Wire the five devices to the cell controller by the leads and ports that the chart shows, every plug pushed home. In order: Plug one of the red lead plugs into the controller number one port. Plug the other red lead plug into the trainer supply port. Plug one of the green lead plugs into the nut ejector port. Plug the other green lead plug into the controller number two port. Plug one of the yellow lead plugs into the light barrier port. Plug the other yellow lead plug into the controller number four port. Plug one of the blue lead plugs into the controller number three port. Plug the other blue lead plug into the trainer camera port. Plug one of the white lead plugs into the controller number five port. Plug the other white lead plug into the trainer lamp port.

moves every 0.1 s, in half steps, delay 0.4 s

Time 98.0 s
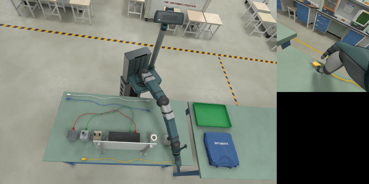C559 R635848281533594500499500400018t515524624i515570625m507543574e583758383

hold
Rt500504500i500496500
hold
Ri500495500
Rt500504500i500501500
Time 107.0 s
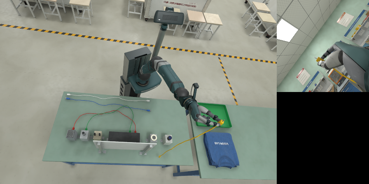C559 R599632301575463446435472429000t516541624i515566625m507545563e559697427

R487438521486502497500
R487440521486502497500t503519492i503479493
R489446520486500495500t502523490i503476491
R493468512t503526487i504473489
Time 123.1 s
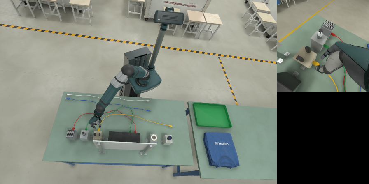C559 R456826348535587466407537497017t515525624i515570625m506543574e510713418

R632500512492480504500
R632500510492478502500
R634500510490476502500
R634500510490474502500
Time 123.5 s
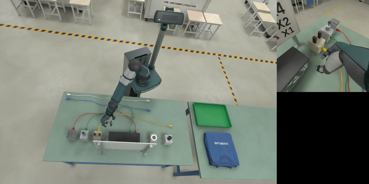C559 R480825351535586464406531485017t515525624i515570625m506543574e522704422

R634502504490474502500
R634502496488472499500
R633502482488470499500
R632500470490468500500
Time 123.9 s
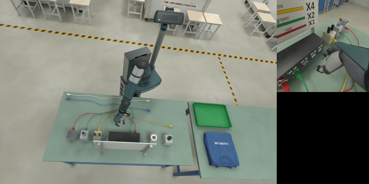C559 R508825355538585463409527468017t515525624i515570625m506543574e534699426

R634502470490466500500
R635502476488468497500
R637500488490468496500
R636500498490468496500
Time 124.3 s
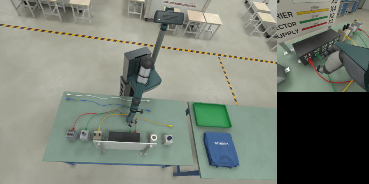C559 R539825354545582466419521445017t515525624i515570625m506543574e545698425

R636502508490468496500
R635506516490468496500
R631518526490470494500
R622534536490470494500
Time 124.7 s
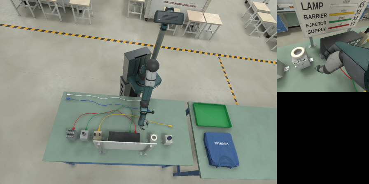C559 R566825351554580472435517426017t515525624i515570625m506543574e554699421

R604548541492474494500
R584554544494478494500
R560546539496484494500
R539534532496490496500
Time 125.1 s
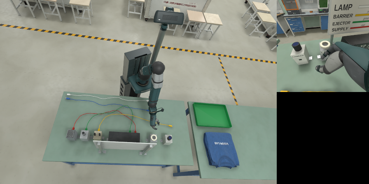C559 R590827354561576478452513413017t515525624i515570625m506543574e562702418

R523520519498494498500
R512510509
R506504504
R504502502500500500500
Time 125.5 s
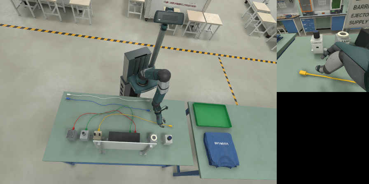C559 R608837363566573485468510406017t515525624i515570625m506543574e575710410

hold
R500500500
R502502500498500498500
R520510499494498494500
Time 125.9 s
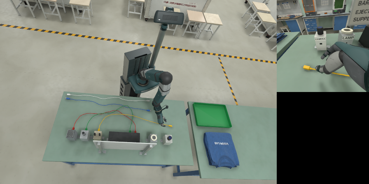C559 R611840366568572486470510405017t515525624i515570625m506543574e578713408

R538522498488494489500
R546528498487492487500
R548530500487492487500
R544532500489494487500
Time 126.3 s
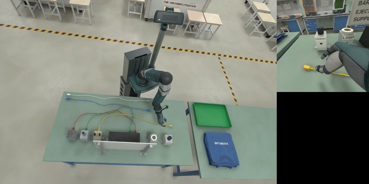C559 R611840366568572486471509405017t515525624i515570625m506543574e579714407

R538536498490494490500
R526534497
R514526499498498498500
R506514500
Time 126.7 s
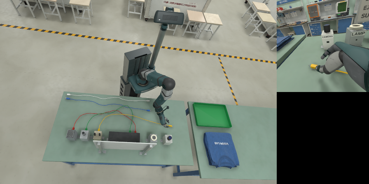C559 R621845366574565484476503403017t515525624i515570625m506543574e587725401

hold
hold
Rt499504500i500496500
hold
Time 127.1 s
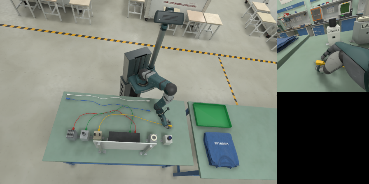C559 R627852365578560483479500402017t515525624i515570625m506543574e593735398

Rt499505500i500495500
Rt499505500i500495500
Ri500495500
Rt499504500i500495500
Rt499505500i500495500
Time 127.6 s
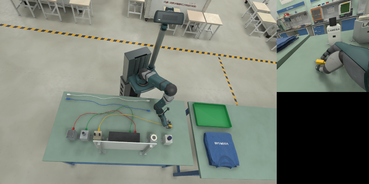C559 R627853365578560483479500402013t516527624i515567625m506543574e594736398

Rt499505500i500495500
Rt499505500i501494500
Rt499506498i501493498
Rt501519492i503481492m500500498
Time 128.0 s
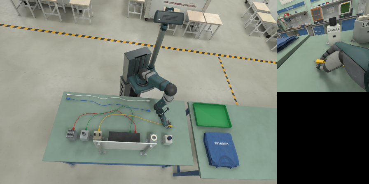C559 R627853365578560483479500402006t516531625i516562626m506543574e594736398

Rt503531485i506470484m500500497
Rt502528488i505475488m500500497
Rt501519492i504482492m500500497
R500496500t500516494i502486494m500500497
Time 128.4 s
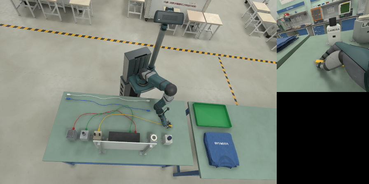C559 R627853365578560483479500402002t516534625i516559626m506543574e594736398

R500476500m500500497
R500452502500500500500t501515495i500484494m500500497
R500440506
R501438512500498500500t502515495m500500497
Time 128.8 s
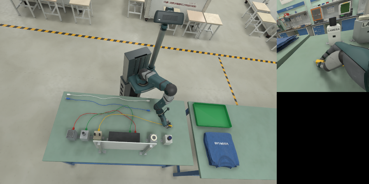C559 R627853365578560483479500402000t517536624i517558625m506544571e594736397

R501442514
R501452514500498500500m500500497
R502472510500498500500
hold
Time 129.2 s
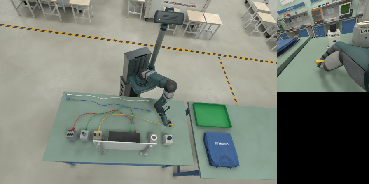C559 R627842366578560484480500402000t515536624i516558625m506544567e589723404

Ri503485494m500501499
R502500500
hold
hold
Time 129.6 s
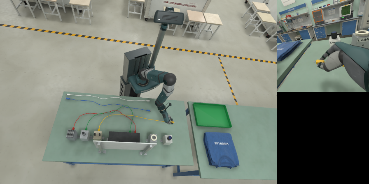C559 R627834369578560485481500402000t515536624i516558625m506544564e587717409

hold
hold
hold
R502500500t503516495
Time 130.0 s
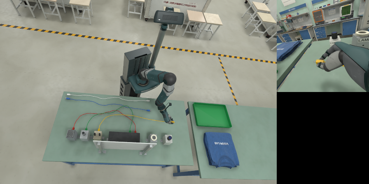C559 R627834369578560485481500402001t516536624i517558625m506545563e587717409

hold
R504488502504500498500
R512464505510502496500
R522434507518504495500
R528408507526506493500
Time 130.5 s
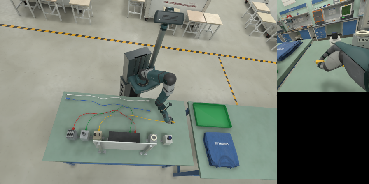C559 R628834369578560485481500402001t516536624i517558625m506545563e587717409

R510400500530514493500t503519492i502481492
R471406483530524493500t503522491i503478490
R436430463524532493500t504526488i505475488
R410464448514534497500t504528487i506472486
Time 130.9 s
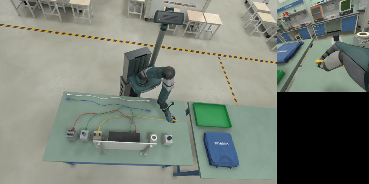C559 R631824370580559489479511403001t517536624i517558625m506545563e583709417

R397488439508534498500t504531484i506469483
R391498439504534498500t503532484i507468482
R385502443504534500500
R380502448504534500500i507467482
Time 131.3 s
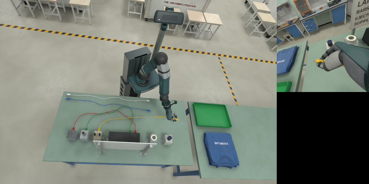C559 R623806365581557485462531413000t518537624i516558625m506545563e566695436

R376502456502534500500
R372502464502534500500
R369502472502534500500
R371502478502534498500
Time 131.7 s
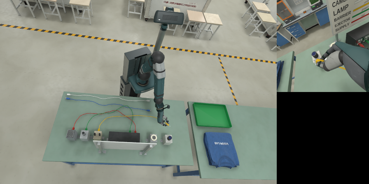C559 R600805352576557468443535426000t519537624i516558625m506545563e560694437

R369502484502534498500
R368502492502534500500
R368502500502534500500
R367502508500534500500
